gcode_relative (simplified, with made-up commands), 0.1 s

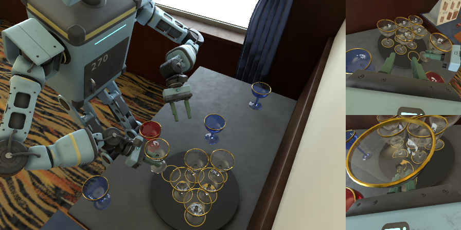R 481 -191 95, 75 34 -57, 42 -91 0, 12. L 483 -13 193, 63 -56 -53, -66 -75 1, 44. Base. Camera 798 -585 920, -36 57 -74, 84 54 0

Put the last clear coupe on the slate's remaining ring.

T1 G91 G1 X0.5 Y0.4 Z-0.1 A0.0 B0.0 C0.0 S7.6
